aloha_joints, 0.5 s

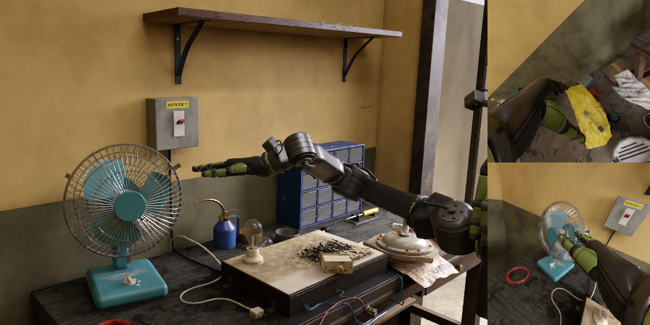R joints 56 100 -28 108 -132 86 -95, 394 -629 1063, 47 -24 -85, 18 -92 36, 47, tips 69 88 87, 34 144 96, 6 157 97, -23 148 93, -49 123 83. L joints 144 14 -87 93 -73 96 -100, 359 -25 1148, 0 0 -100, -100 0 0, 96, tips 15 12 123, 21 -106 124, 4 -106 125, -13 -107 122, -28 -104 102. Torso joints 261. Camera 1045 218 1359, -64 -75 -19, -76 65 0
[2.517, 0.244, -1.522, 1.623, -1.272, 1.672, -1.740, 1.00, 0.015, 0.012, 0.123, 0.021, -0.106, 0.124, 0.004, -0.106, 0.125, -0.013, -0.107, 0.122, -0.028, -0.104, 0.102, 0.975, 1.751, -0.492, 1.879, -2.303, 1.504, -1.655, 0.49, 0.069, 0.088, 0.087, 0.034, 0.144, 0.096, 0.006, 0.157, 0.097, -0.023, 0.148, 0.093, -0.049, 0.123, 0.083, 0.261]

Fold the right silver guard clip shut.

[2.517, 0.245, -1.522, 1.624, -1.272, 1.672, -1.740, 1.00, 0.015, 0.012, 0.123, 0.021, -0.106, 0.124, 0.004, -0.106, 0.125, -0.013, -0.107, 0.122, -0.028, -0.104, 0.102, 0.927, 1.525, -0.437, 1.642, -2.657, 1.608, -1.503, 0.49, 0.068, 0.087, 0.087, 0.034, 0.146, 0.093, 0.006, 0.157, 0.097, -0.023, 0.148, 0.093, -0.049, 0.124, 0.081, 0.261]
